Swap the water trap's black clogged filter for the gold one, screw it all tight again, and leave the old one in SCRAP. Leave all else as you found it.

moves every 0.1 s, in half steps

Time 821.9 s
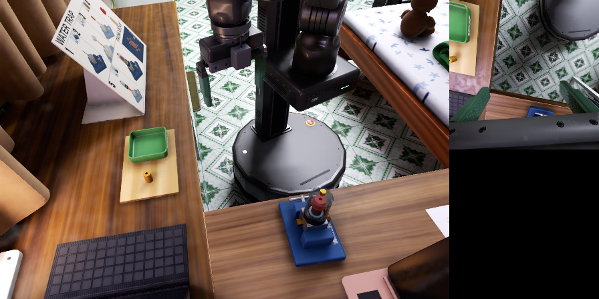C549 R499596374500600500589500545110e552500441

R502498502500500500460
R509498490500520500460
R520498472500550500460
R531500454500578500500
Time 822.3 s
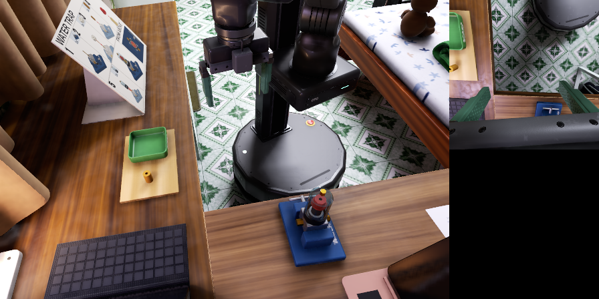C549 R502596370500600500598500521098e553501439

R539500443500598500460
R542500438500608500475
R545500440500610500500
R543498440498612500500
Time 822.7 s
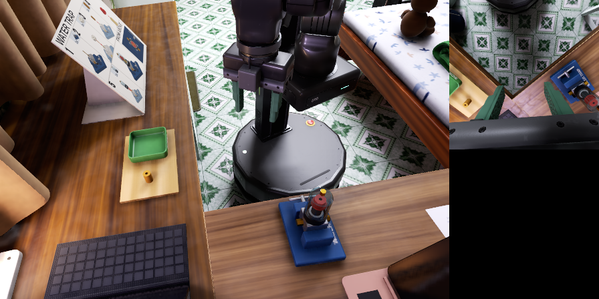C549 R511596356500600501583500444062e554503432

R542498438498612500500
R542498438500610500500
R542500438500610500500
R542498438498612500500
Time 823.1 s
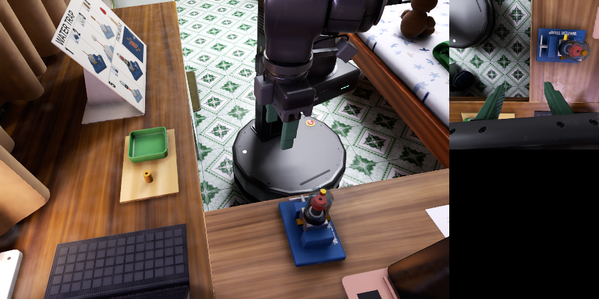C549 R520596342500600501514501401062e557507423

R543498440498612500500
R541498440498610500500
R541498440498610500500
R542500438498612500500
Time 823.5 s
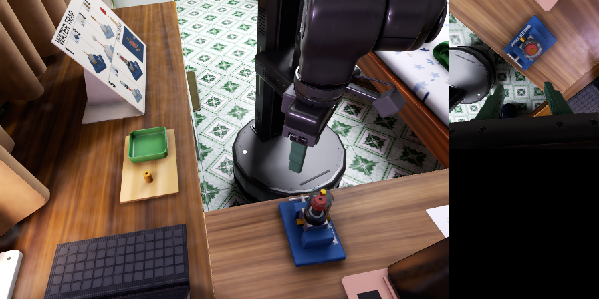C549 R529596329500600500436500423062e559512414

R543500440498612500500
R536506449498600500500
R526514463498582498500
R516514477500554498500
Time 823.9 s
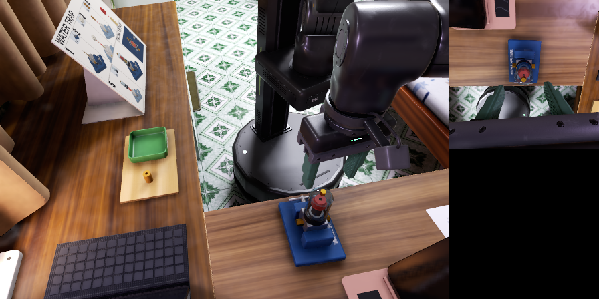C549 R536598318500600500402500481062e562518406

R507506493500524500500
hold
hold
hold
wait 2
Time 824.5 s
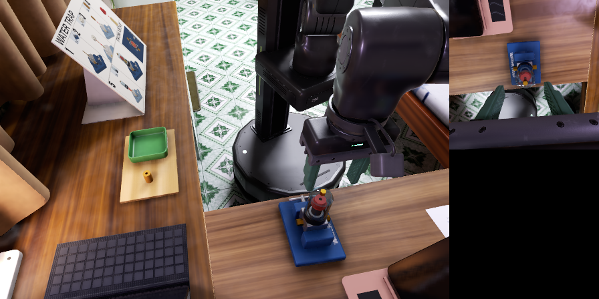C549 R536599318500600500401500486062e562519405

R501496504
hold
hold
R501500504
R499514506
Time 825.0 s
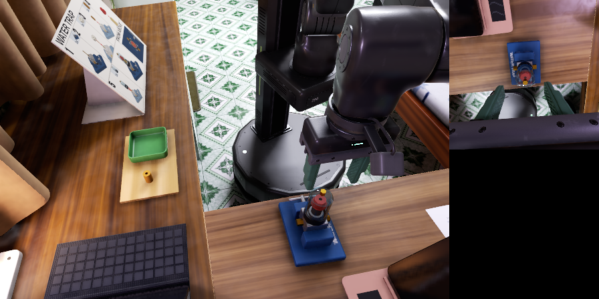C549 R536599318500600500401500486062e562519405

R498534511
R497562509
R499580504
R500580502500502500500
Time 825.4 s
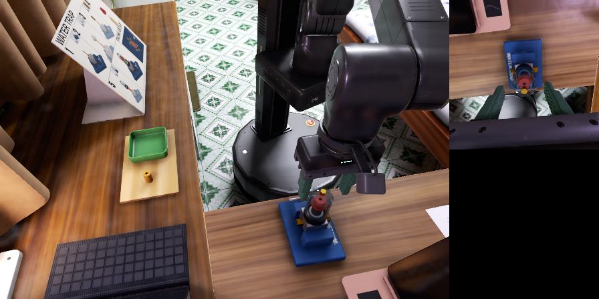C549 R536611319500600500401500486062e562521402

R500564502
R501542504
R501524504
R503510504
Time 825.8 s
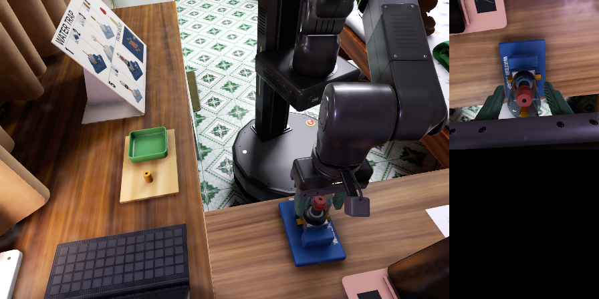C549 R536622319500600500401500487062e561524399

R502502502
hold
R500498502500500500460
R500498502500500500460
R500498502500500500460
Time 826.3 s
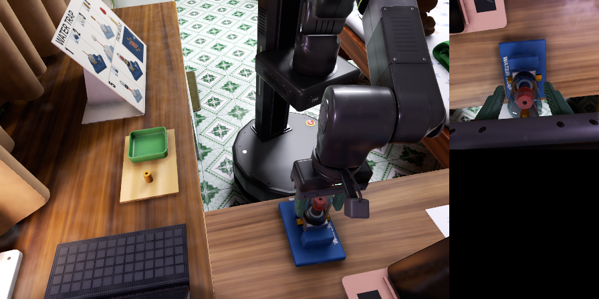C549 R536623319500600500401500487062e561524399

hold
R500498502500500500460
R502498502500500500490
R502498502498500500490
R502498502498500500490
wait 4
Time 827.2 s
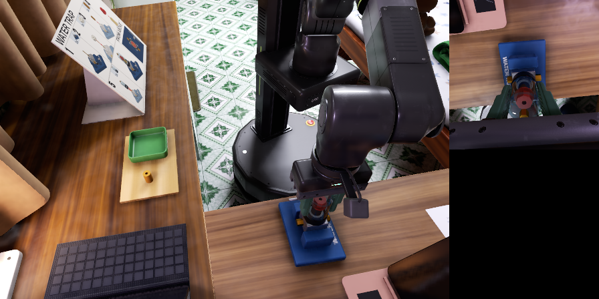C549 R536623319500600500401500487040e561524399

R502498502500454500500
R502498502500408500500
R502498502500390500500
R502498502500388500500
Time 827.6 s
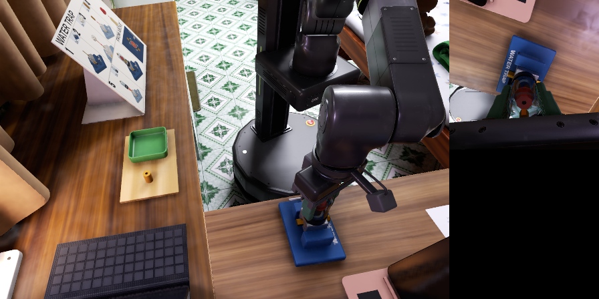C549 R536623319500600500415500447040e561524399

R502498502500388500500
R502498502500388500500
R502498502500388498500
R502498502500390498500
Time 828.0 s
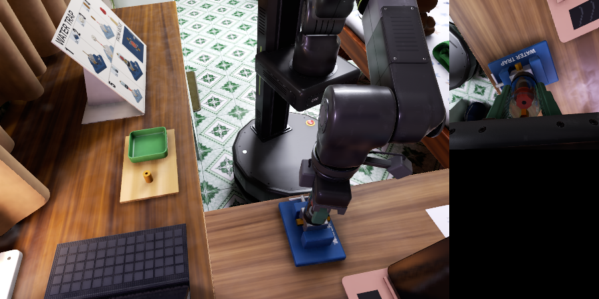C549 R536622319500600500493500400040e561524399

R502498502500390500500
R502498502500390500500
R503498504500388498500
R503498504500388500500
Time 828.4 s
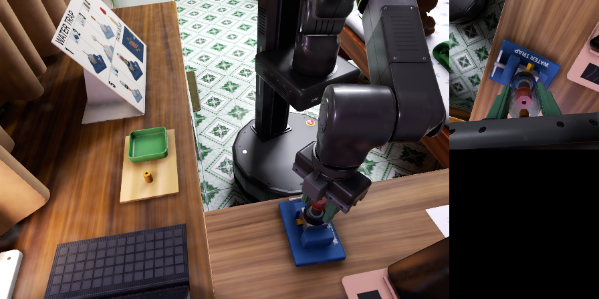C549 R536622319500600500569500427040e561524399

R503498504502390500500
R503498504502390500500
R503498504502390500500
R503498504502390500500
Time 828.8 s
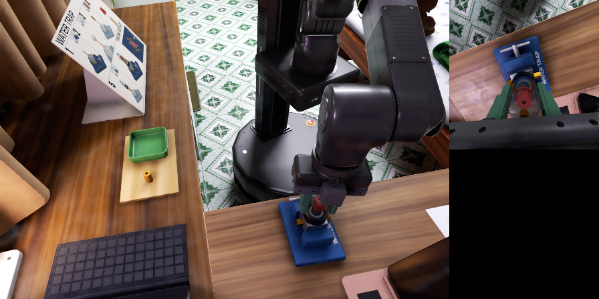C549 R536622319500600500600500491040e561524399

R503498504502390500500
R503498504502390500500
R503498504502390500500
R503498504502390500500
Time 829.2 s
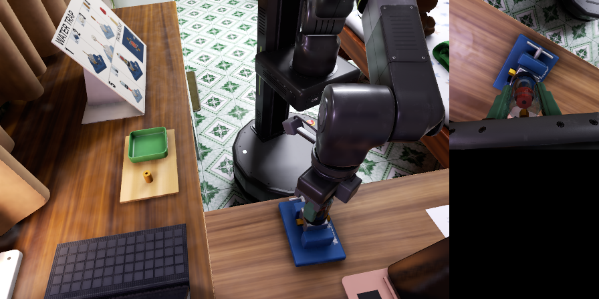C549 R536622319500600500567500574040e561524399

R503498504500390500500
R503498504500390500500
R502498502500390500500
R502498502500390500500
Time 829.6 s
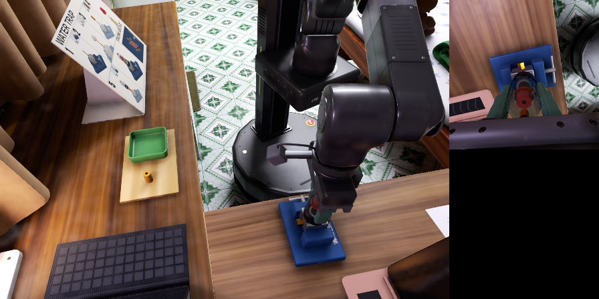C549 R536622319500600500501500600040e561524399

R502498502500388500500
R502498502500388500500
R502498502500390500500
R502498502500398500500
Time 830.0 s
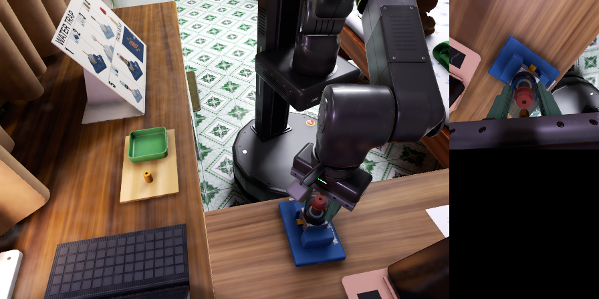C549 R536622319500600500427500568040e561524399

R502498502500436500500
R502498502500476500500
hold
hold
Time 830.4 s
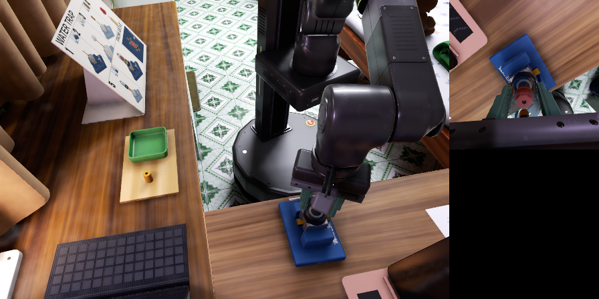C549 R536622319500600500406500535040e561524399

R502498502500502500512
hold
hold
hold
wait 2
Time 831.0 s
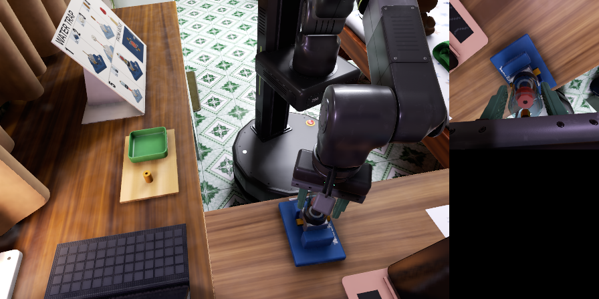C549 R536622319500600500406500535052e561524399

R499498504500508500500
R499498504500546500500
R500498502500588500500
R500498502500606502500
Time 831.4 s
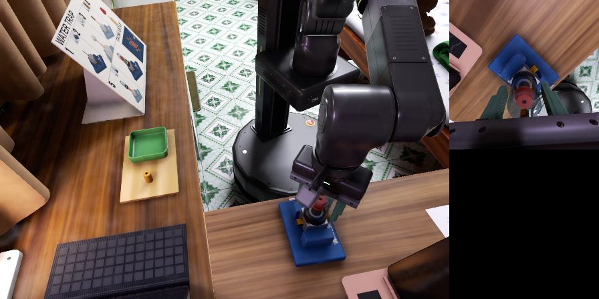C549 R536622319500600500423500564052e561524399

R500498502500610502500
R502498502498610500500
R502498502498610500500
R501496504500612500500
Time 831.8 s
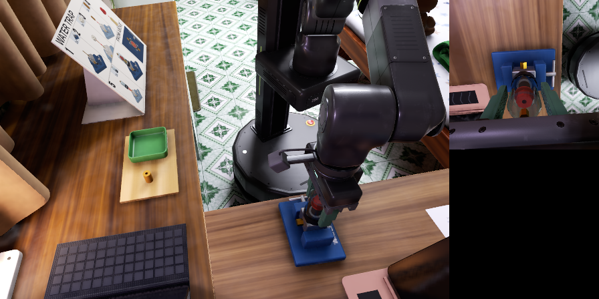C549 R536622319500600500496500600052e561524399

R500496502500612500500
R500498502500610500500
R500498502500610500500
R500498502500610500500
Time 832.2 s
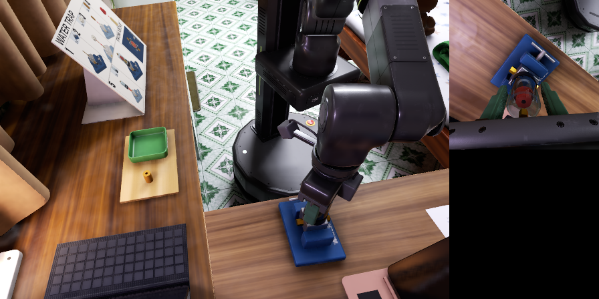C549 R536622319500600500571500570052e561524399

R500498502500610500500
R500498502500610500500
R500498502500612500500
R501498504500612500500
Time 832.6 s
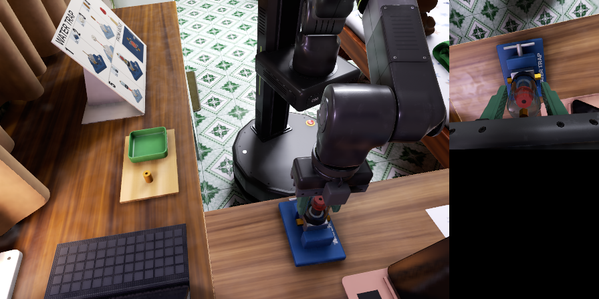C549 R536622319500600500600500494052e561524399

R503498504500610500500
R502498502500610500500
R500498502500610500500
R500498502500610500500
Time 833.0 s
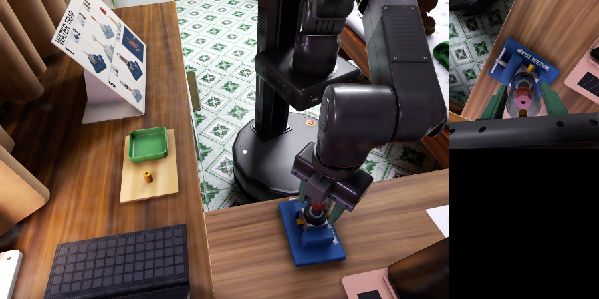C549 R536622319500600500563500422052e561524399

R500498502500610500500
R500498502500610500500
R501498504500604500500
R501498504500566500500
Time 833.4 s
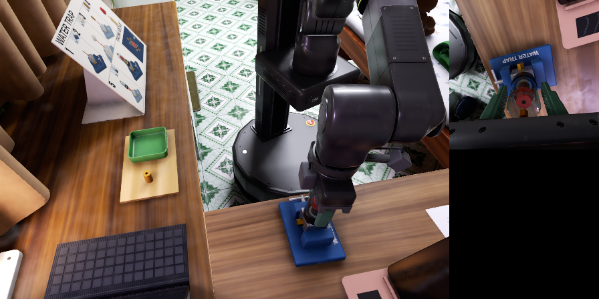C549 R536622319500600501487501401052e561524399

hold
hold
R500498502498500502460
R500498502498500502460
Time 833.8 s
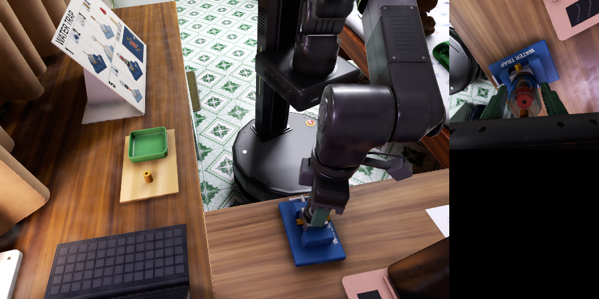C549 R536622319500600500477500403052e561524399

R502498502500500500460
hold
R500498502500500500460
R500498502500500500490
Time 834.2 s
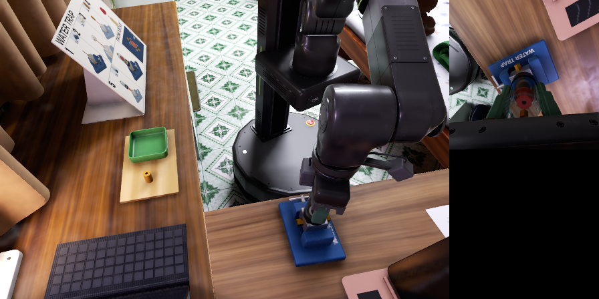C549 R536622319500600500477500403040e561524399

R500498502500492500490
R500498502500452500490
R500498502500412500500
R500498502500394500500
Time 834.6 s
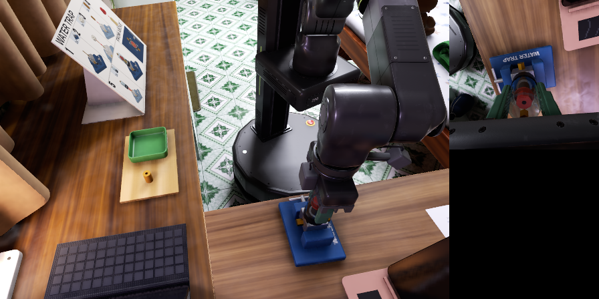C549 R536622319500600500511500401040e561524399

R500498502500390500500
R500498502500388500500
R500498502500388500500
R500498502500390500500
